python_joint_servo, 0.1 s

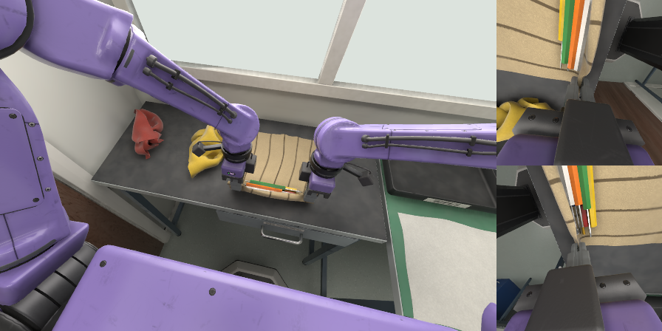R joints 121 35 56 122 -44 -79 6, 369 -101 847, -13 0 -99, 99 -1 -13, 2. L joints 148 7 30 122 -13 -50 -31, 364 99 847, -14 1 -99, -99 1 14, 9. Torso joints 657. Base. Head 12 58. Camera 117 14 1359, 52 11 -85, 21 -98 0
right.servo_j([2.112, 0.603, 0.976, 2.122, -0.773, -1.383, 0.104])
right.gripper.move(0.002)
left.servo_j([2.580, 0.117, 0.528, 2.129, -0.228, -0.878, -0.549])
left.gripper.move(0.009)
torso.move(0.657)
base.move(0.000, 0.000, 0.000)
head.move(0.211, 1.013)

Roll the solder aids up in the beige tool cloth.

right.servo_j([2.071, 0.576, 0.983, 2.004, -0.647, -1.457, 0.022])
right.gripper.move(0.000)
left.servo_j([2.498, 0.138, 0.530, 2.011, -0.153, -1.025, -0.571])
left.gripper.move(0.004)
